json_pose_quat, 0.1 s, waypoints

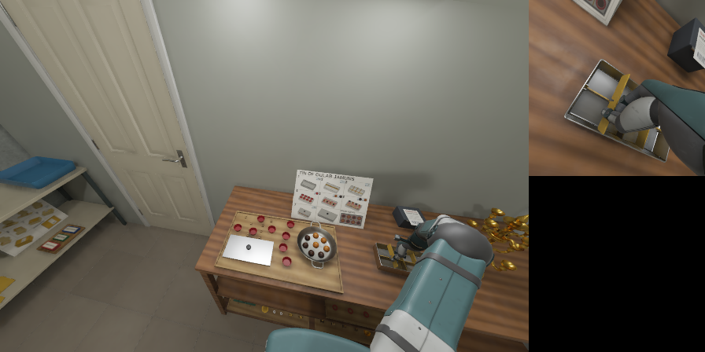R 540 -340 57, -50 9 -86, 83 -24 -51, 0, tips 36 52 118, 22 48 122, 6 40 64. Base. Camera 24 191 890, 76 16 -63, 21 -98 0
{"arm": {"position": [0.540, -0.340, 0.057], "rotation": [0.195, -0.767, -0.585, 0.177], "gripper": 0.000, "thumb": [0.036, 0.052, 0.118], "index": [0.022, 0.048, 0.122], "middle": [0.006, 0.040, 0.064]}, "base": [0.000, 0.000, 0.000]}

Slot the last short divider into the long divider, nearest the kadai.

{"arm": {"position": [0.540, -0.340, 0.035], "rotation": [0.194, -0.767, -0.585, 0.177], "thumb": [0.029, 0.058, 0.116], "index": [0.021, 0.043, 0.120], "middle": [0.006, 0.041, 0.064]}}
